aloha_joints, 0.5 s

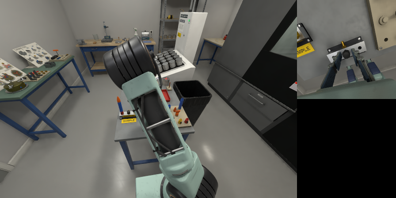R joints -40 36 -43 120 39 39 158, 441 28 35, 0 -1 -100, -13 -99 1, 40. Torso joints 399. Base. Camera 3 124 662, 74 -10 -67, -14 -99 0
[-0.700, 0.629, -0.757, 2.097, 0.685, 0.683, 2.755, 0.29, 0.399, 0.000, 0.000, 0.000]

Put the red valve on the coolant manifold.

[-0.633, 0.494, -0.730, 2.085, 0.480, 0.741, 2.362, 0.26, 0.399, 0.000, 0.000, 0.000]
